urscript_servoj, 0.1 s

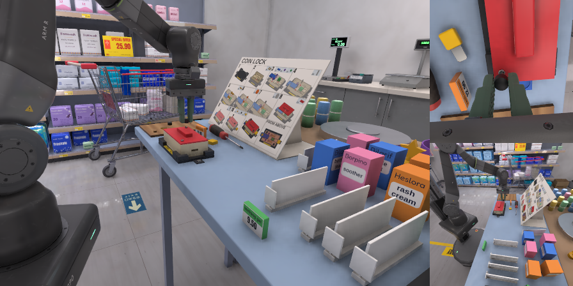R joints -52 27 88 0 64 -58, 394 318 80, 0 0 -100, -94 -34 0, 16. Torso joints 378. Base. Camera 370 -440 266, 14 93 -33, 99 -14 3
servoj([-0.9013, 0.4729, 1.5443, -0.0021, 1.1206, -1.0190])
rq_move(218)
set_torso([0.378])
set_base([0.000, 0.000, 0.0000])

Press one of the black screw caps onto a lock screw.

servoj([-0.8942, 0.4792, 1.5603, -0.0020, 1.0981, -1.0258])
rq_move(254)
set_base([0.000, 0.000, -0.0001])
